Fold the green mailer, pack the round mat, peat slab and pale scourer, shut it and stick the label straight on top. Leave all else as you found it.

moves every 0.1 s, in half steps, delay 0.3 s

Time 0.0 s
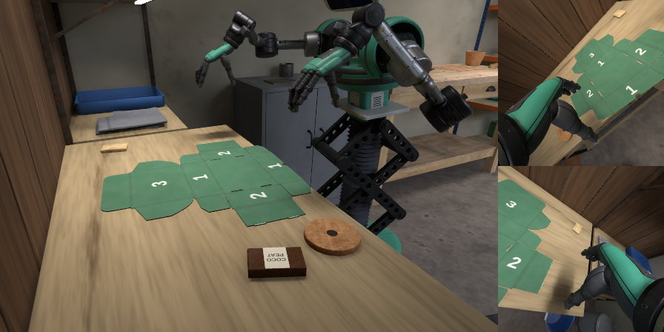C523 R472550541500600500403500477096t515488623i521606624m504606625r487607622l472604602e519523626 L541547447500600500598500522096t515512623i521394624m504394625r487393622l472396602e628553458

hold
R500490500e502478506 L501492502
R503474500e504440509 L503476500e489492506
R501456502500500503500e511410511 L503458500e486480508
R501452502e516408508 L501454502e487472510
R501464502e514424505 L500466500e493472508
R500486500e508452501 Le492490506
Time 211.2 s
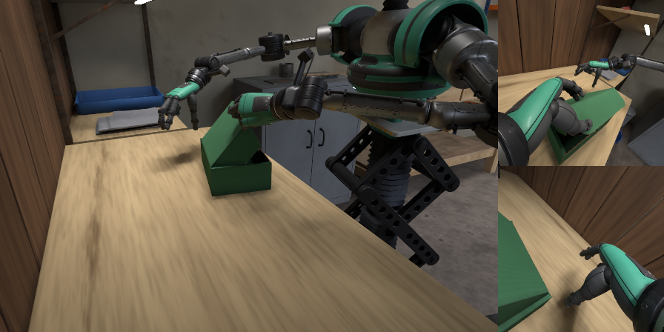C523 R451572483494597475438476425096t515491624i524602626m506602625r490540566l478540559e525522578 L503553446496556583598516493050t515486624i524420625m506421625r490460566l479461559e610535378

R526514452512462499500 Lt499499500
R526512452510462500500
R528512454509462498500
R529510453510464500500
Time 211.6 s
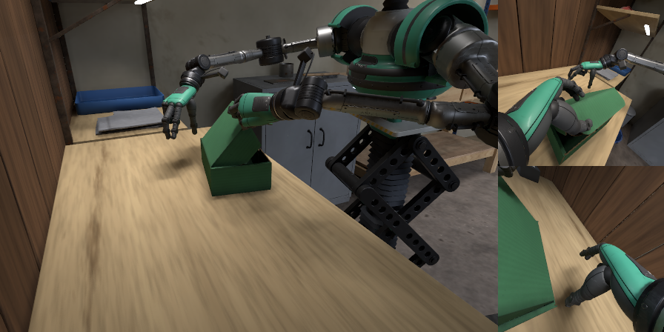C523 R454574474500598482459484410096t515491624i524602626m506602625r490540566l478540559e522525565 L503553446496556583598516493050t515486624i524420625m506421625r490460566l479461559e610535378

R530512454509466506500
R532512456509470511500
R531516458505474514500 Lm501500500
R534526466506476511500
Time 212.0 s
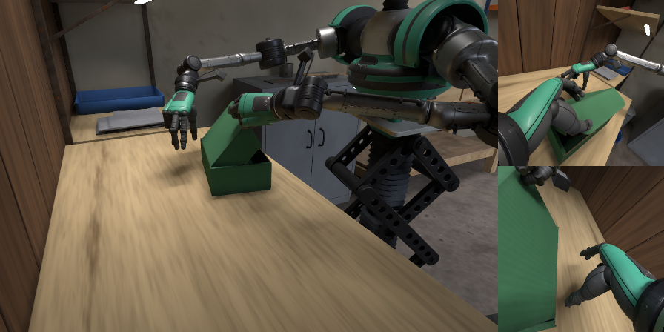C523 R458576465505599489484490402096t515491624i524602626m506602625r490540566l478540559e522525548 L503553446496556583598516493050t515486624i524420625m506421625r490460566l479461559e610535378

R537544476506480505500
R534544489506486501500
R524526499
R515504503501498502500 Lm499500500
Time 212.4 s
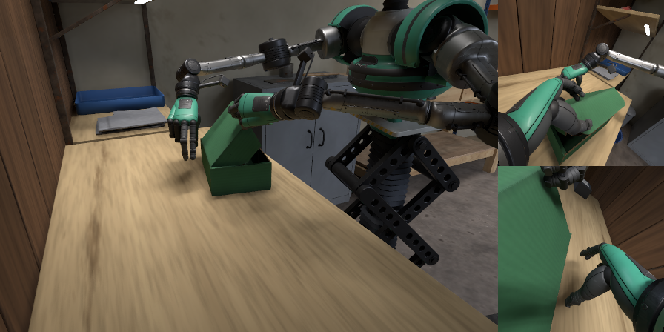C523 R463580456499600494504494400096t515491624i524602626m506602625r490540566l478540559e525525536 L503553446496556583598516493050t515485624i524420625m507421625r490460566l479461559e610535378

L504500502t498500500
R510496507
hold
hold
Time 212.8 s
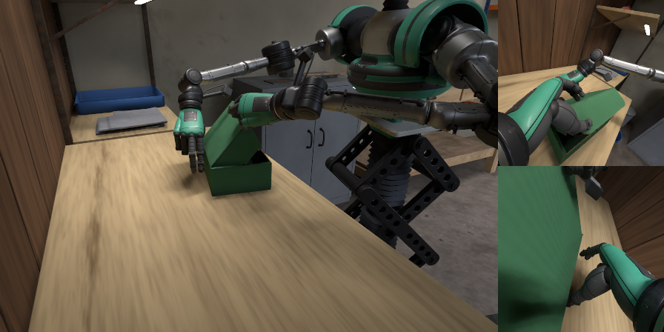C523 R466586454499600497511497401096t515491624i524602626m506602625r490540566l478540559e527527530 L503553446496556583598516493050t515485624i524420625m507421625r490460566l479461559e610535378

R518498507498500501500 L506506501499498511500t499501500
R526498508e491504527 L507512502496498521500
R529498511500500500500 L507520502493498528500
R522496509500500497500 L503524500493500528500t500501500
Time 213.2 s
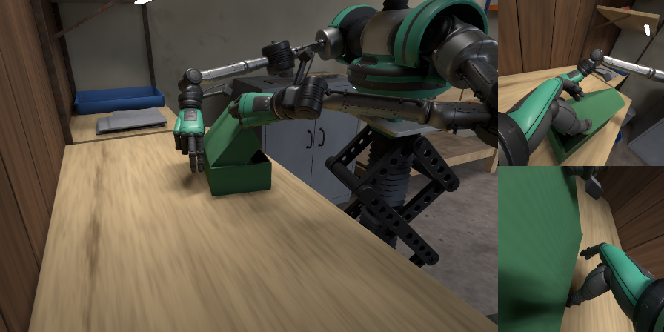C523 R466586454499600497511497401096t515491624i524602626m506602625r490540566l478540559e527527530 L503553446496556583598516493050t514485624i524420625m506420625r490460566l479461559e610535378

R516498505 L496526498496500521500
Rt502501501 L492528496498500514500
Rt503501501 L490528497
Rt504502501 L493528498498500504500
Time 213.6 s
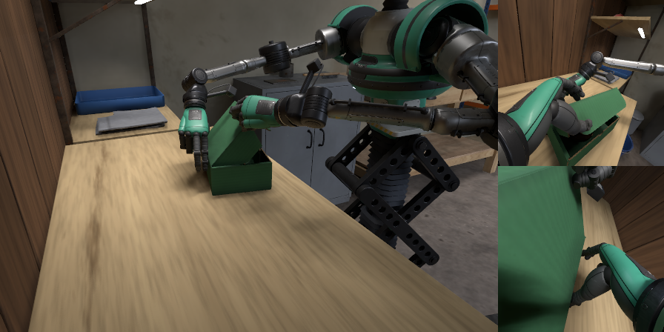C523 R469586455499600497511497401096t513491624i524602626m506602625r490540566l478540559e525527538 L503556447487557581595531493051t515486625i524420625m506420625r490460566l479461559e614538379

Ri500501500 L496530498498500504500t497499499
Rt503507502i500499500m500497500r500500499 L502532499499498508500
Rt502509502i499497500m500496500r500500497l501500497 L506532501497498512500t496498500
Rt502507502 L510530500497500515500
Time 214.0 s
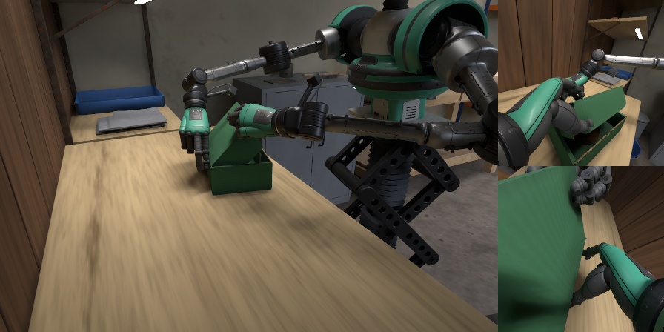C523 R470586455500600497512497401096t513491624i524602626m506602625r490540566l478540559e525527538 L500561446484557580593537493052t517487625i524420625m506420625r490460566l479461559e613543381

Rt502502500m500499500r500500497 L511528501497500515500t495498500e505534519
Rt502499500i501504499m500501500r500500497l500500498 L511528501498500514500e505532519
Rt502498500i501505499m500502500r500501498 L510526500497500510500t495498500e501528517
Rt503497500r500501500 L510526500t495497500m500501500e501526517
